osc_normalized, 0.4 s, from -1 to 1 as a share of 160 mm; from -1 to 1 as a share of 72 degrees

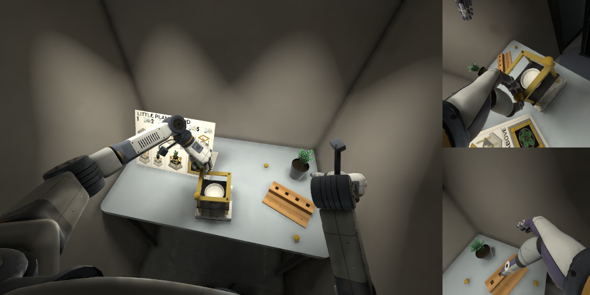R 498 -270 1161, 64 6 -76, 9 -100 0, 96, tips 15 -12 123, 21 106 124, 4 106 125, -13 107 122, -28 104 102. L 545 181 1010, 1 0 -100, 23 97 1, 16, tips 15 -29 124, 24 -60 126, 7 -61 125, -9 -40 60, -20 -37 58. Base. Camera 126 15 1647, 65 13 -75, 19 -98 0

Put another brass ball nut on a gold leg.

[0.000, 0.000, 0.000, 0.000, 0.000, 0.000, -1.00, 0.000, 0.000, 0.000, 0.000, 0.000, 0.000, 0.000, 0.000, 0.000, 0.000, 0.000, 0.000, 0.000, 0.000, 0.000, -0.004, 0.004, -0.001, 0.000, 0.003, -0.617, 0.97, 0.000, 0.000, 0.000, 0.000, 0.000, 0.000, 0.000, 0.000, 0.000, 0.000, 0.000, 0.000, 0.000, 0.000, 0.000, 0.000, 0.000, 0.000]
